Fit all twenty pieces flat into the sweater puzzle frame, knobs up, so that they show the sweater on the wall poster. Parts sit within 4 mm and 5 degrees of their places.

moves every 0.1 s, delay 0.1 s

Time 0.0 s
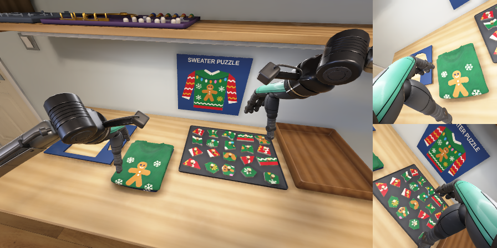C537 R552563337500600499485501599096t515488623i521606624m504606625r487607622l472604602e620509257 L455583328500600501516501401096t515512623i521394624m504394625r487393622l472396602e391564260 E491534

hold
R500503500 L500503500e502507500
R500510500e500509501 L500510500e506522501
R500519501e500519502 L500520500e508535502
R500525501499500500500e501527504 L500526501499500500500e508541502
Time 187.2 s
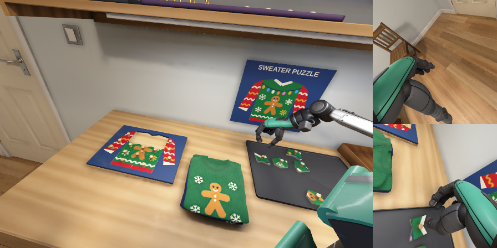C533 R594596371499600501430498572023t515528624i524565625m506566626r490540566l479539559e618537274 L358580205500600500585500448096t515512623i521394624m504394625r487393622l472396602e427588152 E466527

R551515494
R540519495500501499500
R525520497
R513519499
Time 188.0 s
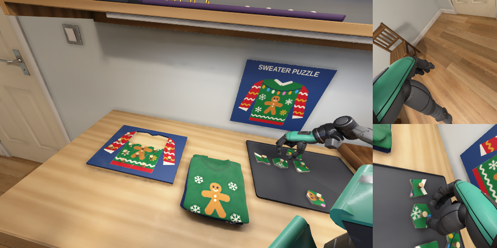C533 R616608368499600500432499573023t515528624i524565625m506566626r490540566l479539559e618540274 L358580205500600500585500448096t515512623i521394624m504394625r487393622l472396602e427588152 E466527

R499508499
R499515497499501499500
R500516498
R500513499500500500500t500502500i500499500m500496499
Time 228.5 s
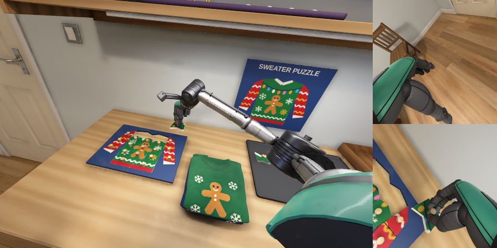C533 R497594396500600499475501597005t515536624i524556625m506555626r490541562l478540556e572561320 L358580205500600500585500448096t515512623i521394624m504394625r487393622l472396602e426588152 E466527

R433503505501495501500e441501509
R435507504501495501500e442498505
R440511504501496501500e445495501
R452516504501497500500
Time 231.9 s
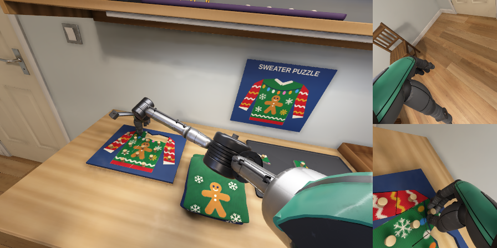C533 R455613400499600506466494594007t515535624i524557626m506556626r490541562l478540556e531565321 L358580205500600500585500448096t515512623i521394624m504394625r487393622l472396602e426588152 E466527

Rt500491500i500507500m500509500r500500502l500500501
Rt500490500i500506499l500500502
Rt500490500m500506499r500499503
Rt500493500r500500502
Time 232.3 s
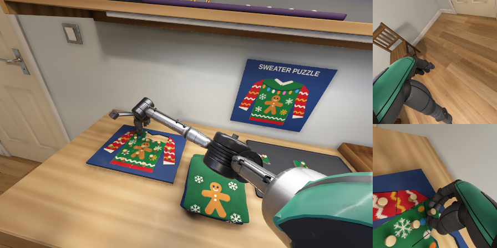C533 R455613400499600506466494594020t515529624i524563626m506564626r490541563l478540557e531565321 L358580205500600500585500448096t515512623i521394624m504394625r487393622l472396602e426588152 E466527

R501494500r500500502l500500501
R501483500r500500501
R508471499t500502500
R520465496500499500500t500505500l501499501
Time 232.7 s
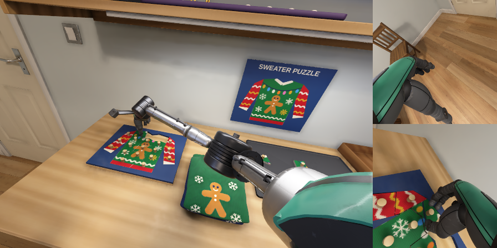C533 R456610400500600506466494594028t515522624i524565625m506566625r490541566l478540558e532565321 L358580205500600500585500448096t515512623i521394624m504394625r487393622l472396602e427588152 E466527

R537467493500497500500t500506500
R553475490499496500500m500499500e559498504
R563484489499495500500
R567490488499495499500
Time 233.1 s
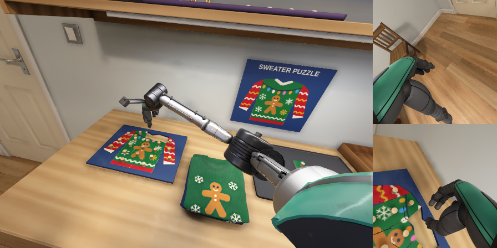C533 R470597397499600507463493593023t515528624i524565625m506566625r490540566l479539559e549564324 L358580205500600500585500448096t515512623i521394624m504394625r487393622l472396602e427588152 E466527

R567495487498495499500
R567498487498494499500
R567500488498494500500
R567500488498495500500
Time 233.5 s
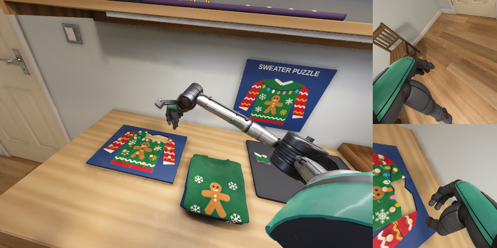C533 R498595391500600506456494590022t515529624i524565625m506565625r490540566l479539559e577561318 L358580205500600500585500448096t515512623i521394624m504394625r487393622l472396602e426588152 E466527

R567500487498495500500
R567500487499494499500
R567500487499494499500
R566501487498495500500e527434465
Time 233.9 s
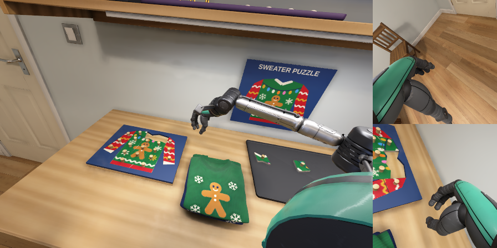C533 R526595386500600505449496586022t515529624i524565625m506565625r490540566l479539559e601543305 L358580205500600500585500448096t515512623i521394624m504394625r487393622l472396602e426588152 E466527

R567500487498495500500e516445468
R568499489499495500500e513461467
R569499489499495500500
R568500488499495500500
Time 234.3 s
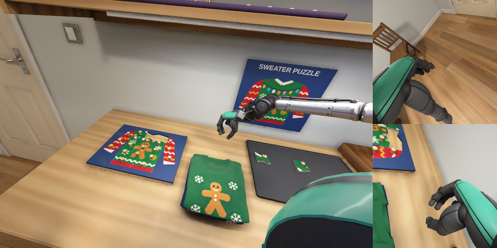C533 R554594380500600503442497582022t515529624i524565625m506565625r490540566l479539559e610519291 L358580205500600500585500448096t515512623i521394624m504394625r487393622l472396602e426588152 E466527

R568500488499495500500
R567500488499495500500
R567501488499495499500
R566501488499495499500
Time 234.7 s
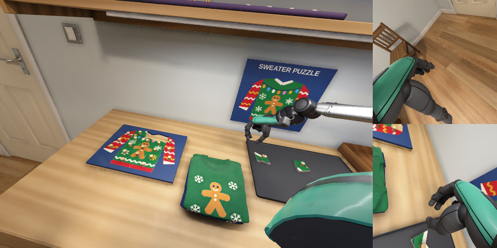C533 R583594374499600502437498577022t515529624i524565625m506565625r490540566l479539559e615518279 L358580205500600500585500448096t515512623i521394624m504394625r487393622l472396602e426588152 E466527

R566501488499495499500
R566503488499494499500
R565506488499494499500
R561510489499495499500e501521509
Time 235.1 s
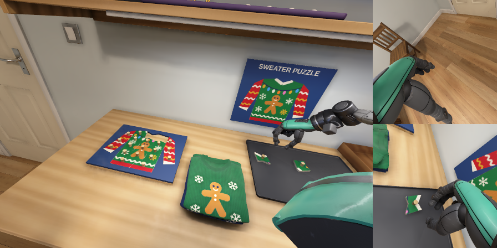C533 R611595369500600502431499572022t515529624i524565625m506565625r490540566l479539559e617523275 L358580205500600500585500448096t515512623i521394624m504394625r487393622l472396602e426588152 E466527

R553514491499496499500e499524513
R541519493499497500500e496523516
R527521495499498499500e496520515
R513520498e497516508
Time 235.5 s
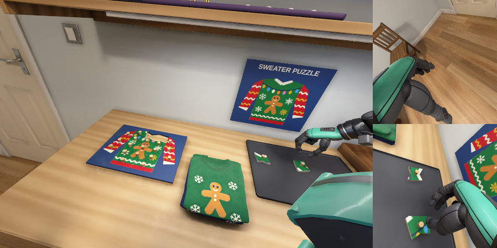C533 R634601364499600501427499568022t515529624i524565625m506565625r490540566l479539559e617532280 L358580205500600500585500448096t515512623i521394624m504394625r487393622l472396602e426588152 E466527

R504514500e499512505
Re499503501
hold
hold
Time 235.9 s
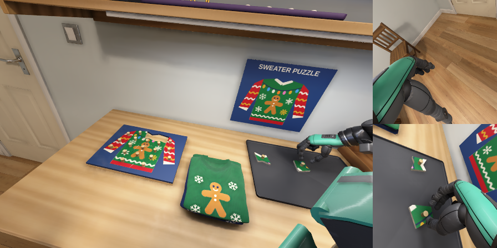C533 R637607363500600500426500567022t515529624i524565625m506565625r490540566l479539559e616537282 L358580205500600500585500448096t515512623i521394624m504394625r487393622l472396602e426588152 E466527

R500500500
R500504500
R500511499e500507501
R499515499e500509502
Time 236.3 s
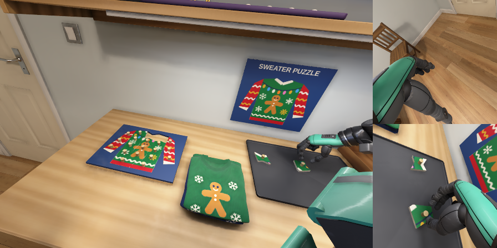C533 R637607363500600500426500567022t515529624i524565625m506565625r490540566l479539559e616537282 L358580205500600500585500448096t515512623i521394624m504394625r487393622l472396602e426588152 E466527

R500514500e499507503
R500510500i499499500
R500506500t500502500m500499500r500500499l500500499
R500504500t500501500r500500501l500500501
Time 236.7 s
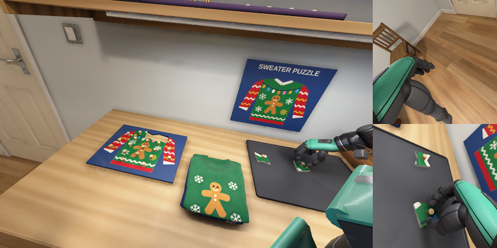C533 R637613363500600500426500567022t515529624i524565625m506565625r490540566l479539559e615540283 L358580205500600500585500448096t515512623i521394624m504394625r487393622l472396602e426588152 E466527

Rt500504500i500496500m500496500
Rm500496500r500500501l500500501
Rt500504500i500496500m500496500
Rt500503500i500496500m500496500
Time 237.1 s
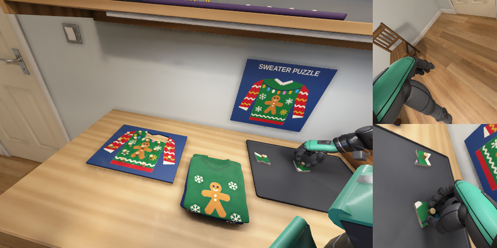C533 R637614363500600500426500567015t515532624i523562625m506562625r490540567l479539560e615540284 L358580205500600500585500448096t515512623i521394624m504394625r487393622l472396602e426588152 E466527

Rt500503500i500496500m500496500
Rt500503500i500495500m500496500
Rt500501500i500497500m500496500
Rt500499500i500501500m500495500
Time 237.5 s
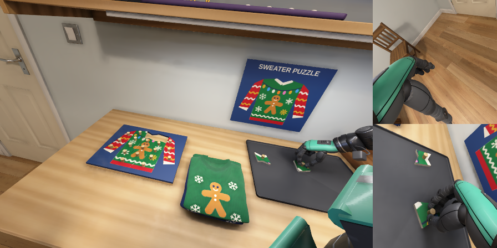C533 R637614363500600500426500567009t515534624i524558626m506557625r490540567l478539560e615540284 L358580205500600500585500448096t515512623i521394624m504394625r487393622l472396602e426588152 E466527

Rt500504499i500498499m500499499r500500499l500500499
R500493500m500501499r500500497l500500498
R500481500t500506499m500501500l501500497
R492471501500502501500t501504499r500500497
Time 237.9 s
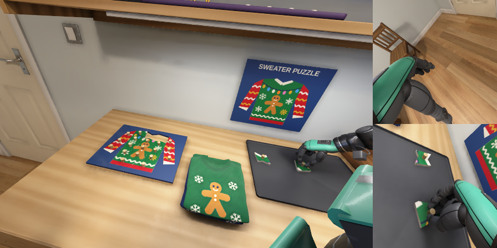C533 R637613363500600500426500567007t515535624i524557625m506556625r490540566l478539559e615540283 L358580205500600500585500448096t515512623i521394624m504394625r487393622l472396602e426588152 E466527

R480464503500506501500m500498499r500501498l500501498
R464465506500511500500i499497499r500501498
R448472510500516500500
R437482512500519500500
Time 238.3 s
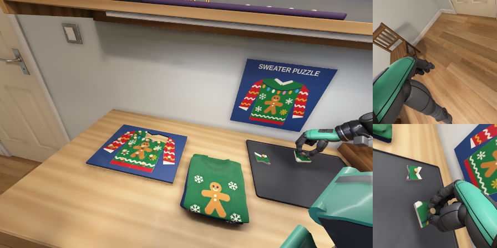C533 R631602364500600500430500572006t515536624i524557625m506556625r490541563l479540556e618535274 L358580205500600500585501448096t515512623i521394624m504394625r487393622l472396602e426588152 E466527

R433490513500521500500
R434495513500521501500
R436498512500520501500
R437499511500519501500
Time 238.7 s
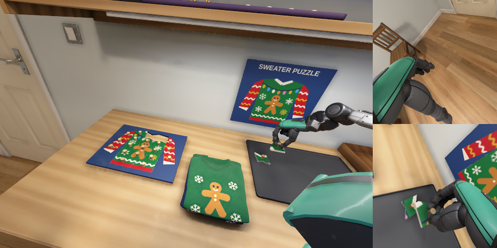C533 R602595371501600500456501590006t515536624i524557625m506555624r490541562l478540556e619524270 L358580205500600500585500448096t515512623i521394624m504394625r487393622l472396602e426588152 E466527

R438500510500518501500
R439501511500518501500m500500501
R438500512501520501500
R436499513501521501500
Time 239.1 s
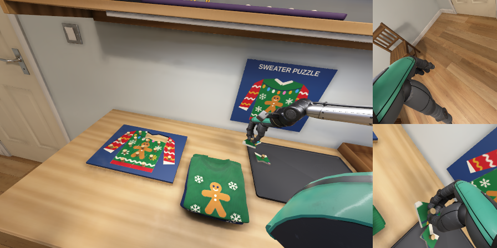C533 R576595376501600499482501598006t515536624i524557625m506555625r490541562l478540556e614518280 L358580205500600500585500448096t515512623i521394624m504394625r487393622l472396602e426588152 E466527

R435498514501521500500
R434498514501521500500
R433499514501522500500
R433500514500522500500e447554551
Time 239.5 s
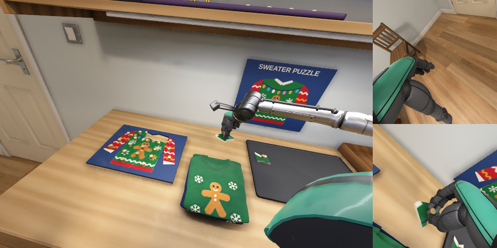C533 R548595381501600500512500599006t515536624i524557625m506556626r490541562l478540556e607533299 L358580205500600500585500448096t515512623i521394624m504394625r487393622l472396602e426588152 E466527

R433500513500521500500e435546547
R432500513500521499500e426535541
R432502512500521499500
R432502513500520499500
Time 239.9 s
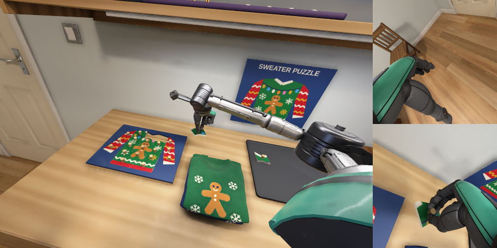C533 R519595388500600500542500591006t515536624i524557625m506556626r490541562l478540556e581553319 L358580205500600500585500448096t515512623i521394624m504394625r487393622l472396602e426588152 E466527

R435506512500519499500
R440510511500518500500
R451516509501515500500m500499499
R463519507501512499500
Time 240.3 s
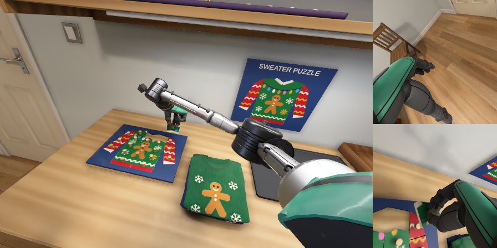C533 R495596392501600499564500577006t515536624i524557625m506556626r490541562l478540556e545557326 L358579205499600500585500448096t515512623i521394624m504394625r487393622l472396602e426588151 E466527

R479520504501507499500
R492518502
R500511502
hold
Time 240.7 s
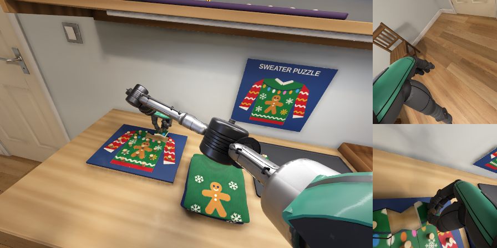C533 R481605395502600500575499566006t515536624i524557625m507556625r490541562l478540556e528557323 L358580205500600500585500448096t515512623i521394624m504394625r487393622l472396602e427588152 E466527

R500500500
hold
R500500500
hold
